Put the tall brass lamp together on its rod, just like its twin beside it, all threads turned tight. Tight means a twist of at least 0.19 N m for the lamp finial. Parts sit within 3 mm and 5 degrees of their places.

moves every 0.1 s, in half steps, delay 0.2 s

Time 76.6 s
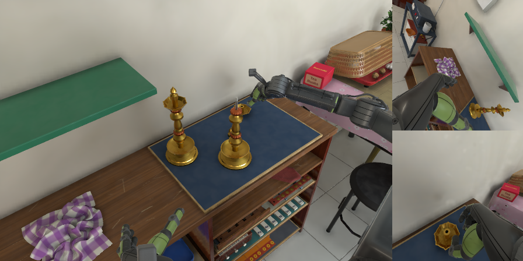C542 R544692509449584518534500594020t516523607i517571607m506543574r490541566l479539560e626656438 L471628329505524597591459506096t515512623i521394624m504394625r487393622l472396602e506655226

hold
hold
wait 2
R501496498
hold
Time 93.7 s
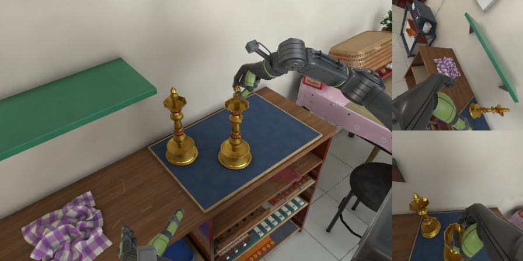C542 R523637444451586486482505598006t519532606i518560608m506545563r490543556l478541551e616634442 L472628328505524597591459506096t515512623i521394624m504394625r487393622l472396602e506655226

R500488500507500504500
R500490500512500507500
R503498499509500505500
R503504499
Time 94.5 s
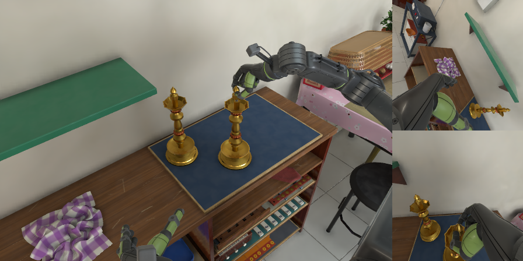C542 R522638445449585491482500598006t519532607i518560608m506545563r490543556l478541551e616635442 L471628328505524597591459506096t515512623i521394624m504394625r487393622l472396602e506655226

hold
hold
R503500499t501508496i502491495
R503502499t501500500i500499500
R503502499t500498500i500502500
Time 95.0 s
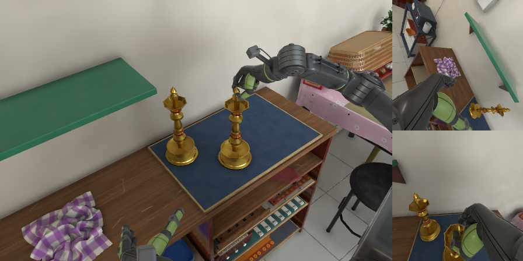C542 R522639445449585491482500598006t519532607i518560608m506545563r490543556l478541551e617636442 L471628328505524597591459506096t515512623i521394624m504394625r487393622l472396602e506655226

Rt500496499i499504500
R500500500t499491500i499510499m500499503r500499502l500500501
Rt499490501m500499506r500500504l501499504
Rt498496500i499506500m500500506r500499504l500499503
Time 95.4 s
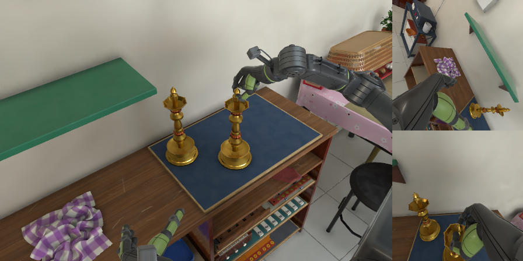C542 R523639444448585491482499598011t518528606i518563608m506545563r490543556l478541551e617636442 L472628328505524597591459506096t515512623i521394624m504394625r487393622l472396602e506655226

Rt499500499m500500506r500499503l501498505
R515494502m500500506r500497504
R530490505t500501500r500498504l501499504
R547484508i500499500
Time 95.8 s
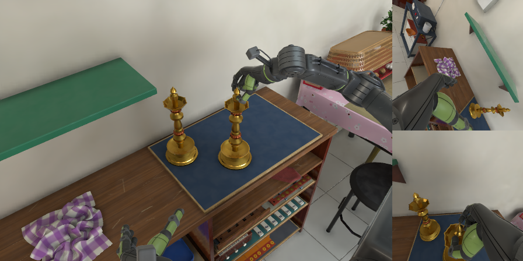C542 R523639444449585491481500598020t517522606i517571608m506544571r490541561l478539556e617636442 L471628328505524597591459506096t515512623i521394624m504394625r487393622l472396602e506655226

R556480511r500500502
R550480510r500500502
R536486506
R507496500
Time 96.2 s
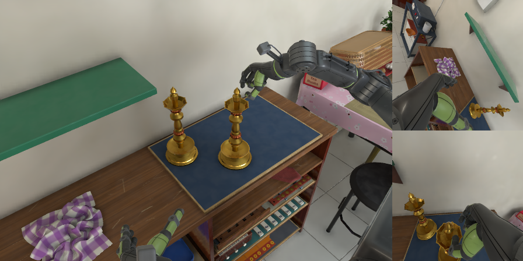C542 R532636446448585491482499598019t517523607i517570608m506544574r490540565l479539559e626635443 L472628328505524597591459506096t515512623i521394624m504394625r487393622l472396602e506655226

R486504496
R483506497
hold
hold
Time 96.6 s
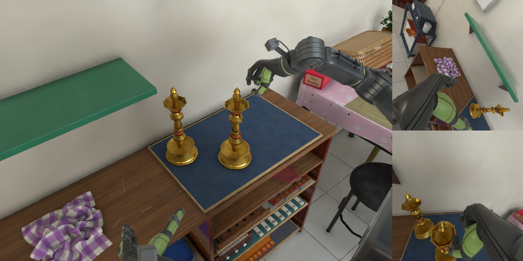C542 R533636446449585491481500598019t517523607i517570608m506544574r490540566l479539559e625635443 L472628328505524597591459506096t515512623i521394624m504394625r487393622l472396602e506655226

hold
hold
hold
R503498499
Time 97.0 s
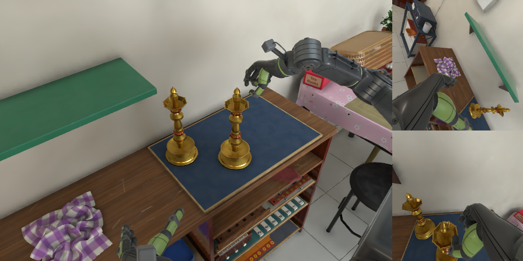C542 R532636446449585491482500598019t517523607i517570608m506544574r490540566l479539559e625635443 L472628328505524597591459506096t515512623i521394624m504394625r487393622l472396602e506655226

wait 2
Rt500500501i500502502m500500501
Rt501495508i500509511m499501512
Rt502482516i501522517m498514535
Rt499471515i505529513m499537546
Rt500472507i506521505m501557536
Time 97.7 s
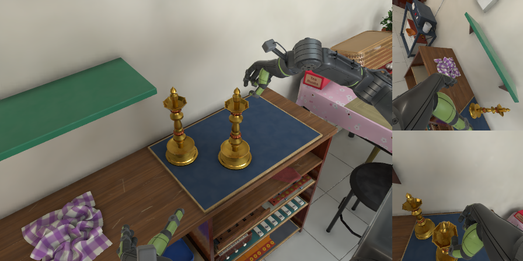C542 R532636446449585491482500598032t518516616i516582620m505545590r490540566l479539559e625635443 L472628328505524597591459506096t515512623i521394624m504394625r487393622l472396602e506655226

Rt498482501i505509501m502546516
Rt498492499i503504499m501528502
hold
Ri501503499
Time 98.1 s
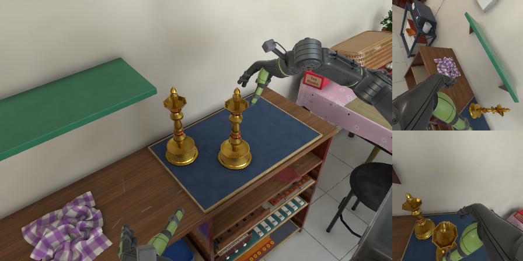C542 R532636446449585491482500598096t516488623i523603625m506602626r490540566l479539559e625635443 L472628328505524597591459506096t515512623i521394624m504394625r487393622l472396602e506655226

hold
R503494499503496499500t500512501i500490500m500488500
R502490501504486498500t500517502
R502486501506478499500t500515501i500488500m500488500e518488502
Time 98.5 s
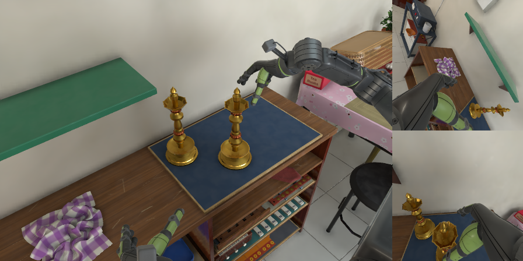C542 R532636446449586491480499598096t515490624i524602625m506603625r490540566l479539559e625635443 L472628328505524597591459506096t515512623i521394624m504394625r487393622l472396602e506655226

R499484502508470498500t500512500i500490500m500488500e522492502
R499484502511464497500t500511500i500489500m500488500
R499486502512464496500t500512500i500489500m500488500
R498486503511464497500t500511500i500489500m500488500
